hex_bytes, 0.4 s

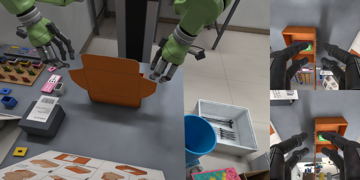R -236 397 436, 31 95 -5, 15 0 99, 26, tips 19 -21 147, 18 21 147, -18 21 147, -18 -21 146. L 90 396 386, -30 95 4, -15 0 -99, 26, tips 18 21 147, 18 -21 147, -18 -21 147, -18 21 147. Base. Camera 634, 3 79 62, 100 -3 0

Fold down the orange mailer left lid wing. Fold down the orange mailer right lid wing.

7F97F8845800800800CB980080080080080080080080080080080080080380184A800800800CB3800800800800800800800800800800800800800800800
